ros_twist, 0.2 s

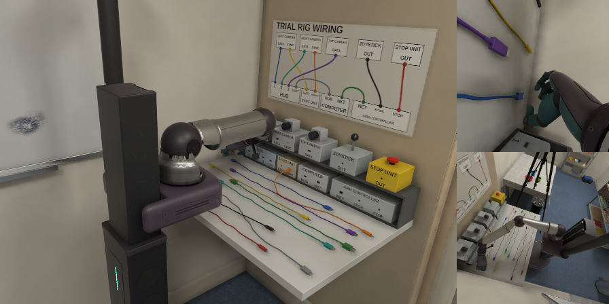R 629 428 33, 40 56 -72, -81 59 0, 25, tips 16 19 106, 16 75 108, 6 43 74, -10 41 66, -21 39 59. Base. Camera -447 -806 683, 60 71 -36, 77 -64 4

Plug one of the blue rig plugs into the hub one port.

twist: {linear: {x: 0.006, y: -0.004, z: -0.064}, angular: {x: 0.00, y: 0.00, z: -0.05}}
gripper: {position: 0.025}
thumb: {thumb_x: 0.000, thumb_y: 0.000, thumb_z: 0.000}
index: {index_x: 0.000, index_y: 0.000, index_z: 0.000}
middle: {middle_x: 0.000, middle_y: 0.000, middle_z: 0.000}
ring: {ring_x: 0.000, ring_y: 0.000, ring_z: 0.000}
little: {little_x: 0.000, little_y: 0.000, little_z: 0.000}
cmd_vel: {linear: {x: 0.000, y: 0.000}, angular: {z: 0.00}}
